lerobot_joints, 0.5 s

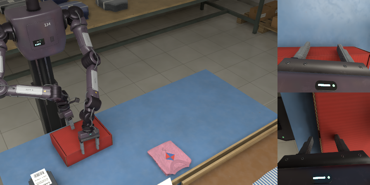R joints 48 23 -91 92 -58 -45 54, 377 -17 91, 18 7 -98, 98 0 18, 62. L joints 49 -2 -60 31 -41 -35 86, 607 -1 69, 26 -14 -96, -4 -99 14, 78. Torso joints 930. Base. Camera 1748 -429 1350, -67 45 -60, 56 83 -1
{"right_j1.pos": 48.1, "right_j2.pos": 23.2, "right_j3.pos": -91.2, "right_j4.pos": 91.6, "right_j5.pos": -58.3, "right_j6.pos": -45.1, "right_j7.pos": 53.5, "right_grip.pos": 56, "left_j1.pos": 48.6, "left_j2.pos": -1.5, "left_j3.pos": -60.2, "left_j4.pos": 31.1, "left_j5.pos": -40.5, "left_j6.pos": -34.8, "left_j7.pos": 85.7, "left_grip.pos": 71, "t1.pos": 930.1, "forward.pos": 0.0, "left.pos": 0.0, "turn_left.pos": 0.0}

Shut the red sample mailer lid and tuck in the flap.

{"right_j1.pos": 47.8, "right_j2.pos": 22.9, "right_j3.pos": -91.6, "right_j4.pos": 90.5, "right_j5.pos": -57.2, "right_j6.pos": -44.7, "right_j7.pos": 52.5, "right_grip.pos": 56, "left_j1.pos": 48.8, "left_j2.pos": -1.7, "left_j3.pos": -60.2, "left_j4.pos": 30.7, "left_j5.pos": -40.5, "left_j6.pos": -34.7, "left_j7.pos": 85.5, "left_grip.pos": 71, "t1.pos": 929.9, "forward.pos": 0.0, "left.pos": 0.2, "turn_left.pos": 0.0}
